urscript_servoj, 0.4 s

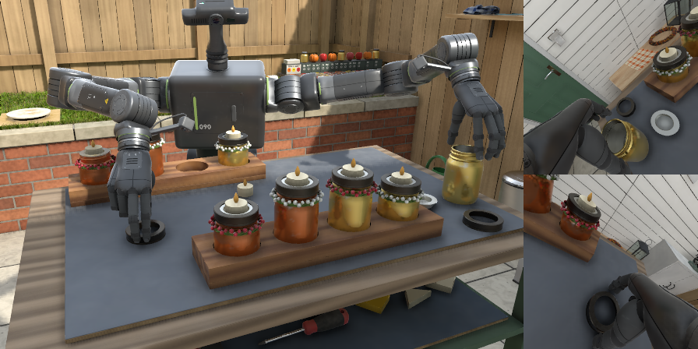R joints 117 24 -102 72 77 -61 48, 697 -100 896, 2 0 -100, 99 11 2, 84, tips 15 -3 124, 24 96 126, 6 97 126, -10 40 66, -22 39 59. L joints 144 75 -112 74 88 -74 10, 541 574 995, 1 0 -100, -98 -21 -1, 94, tips 15 9 124, 21 -98 127, 4 -103 125, -13 -103 121, -27 -99 105. Torso joints 152. Base. Camera 1468 107 1290, -93 2 -36, 2 100 0
servoj([2.0378, 0.4117, -1.7746, 1.2596, 1.3440, -1.0675, 0.8440]) # right
rq_move(31) # right
set_thumb([0.015, -0.003, 0.124]) # right
set_index([0.024, 0.096, 0.126]) # right
set_middle([0.006, 0.097, 0.126]) # right
set_ring([-0.010, 0.040, 0.066]) # right
set_little([-0.022, 0.039, 0.059]) # right
servoj([2.5158, 1.3155, -1.9494, 1.3000, 1.5425, -1.2866, 0.1680]) # left
rq_move(4) # left
set_thumb([0.015, 0.009, 0.124]) # left
set_index([0.021, -0.098, 0.127]) # left
set_middle([0.004, -0.103, 0.125]) # left
set_ring([-0.013, -0.103, 0.121]) # left
set_little([-0.027, -0.099, 0.105]) # left
set_torso([0.152])
set_base([0.000, 0.000, 0.0000])

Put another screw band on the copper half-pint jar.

servoj([2.0262, 0.4156, -1.7877, 1.2698, 1.3308, -1.0485, 0.8601]) # right
rq_move(30) # right
set_index([0.024, 0.097, 0.126]) # right
set_little([-0.022, 0.039, 0.060]) # right
servoj([2.4576, 1.3654, -1.9624, 1.3617, 1.5222, -1.2126, 0.1922]) # left
set_index([0.021, -0.102, 0.125]) # left
set_little([-0.028, -0.101, 0.104]) # left
set_base([0.000, 0.000, -0.0001])
